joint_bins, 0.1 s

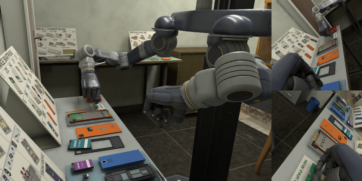R joints 58 65 -78 94 97 -84 -60, 433 -171 22, 0 0 -100, -3 100 0, 1, tips 18 35 106, 18 59 108, 6 43 74, -10 41 66, -22 39 59. L joints 94 69 -69 98 124 -89 -62, 367 314 139, 12 -32 -94, -33 88 -34, 0, tips 21 -44 80, 17 -48 124, 6 -44 75, -10 -40 66, -22 -39 60. Torso joints 467. Base. Camera 611 757 380, -36 -88 -30, -93 36 3

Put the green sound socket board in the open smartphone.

128 127 126 128 126 129 129 2 128 128 128 128 128 128 128 128 128 128 128 128 128 128 128 128 128 128 128 128 128 128 0 128 128 128 128 128 128 128 128 128 128 128 128 128 128 128 128 128 128 128
